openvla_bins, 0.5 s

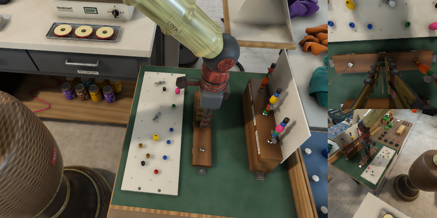R 126 34 738, 1 57 82, 11 -82 57, 14. Camera 665, -1 -57 -82

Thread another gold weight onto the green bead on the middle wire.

123 125 124 128 128 128 43
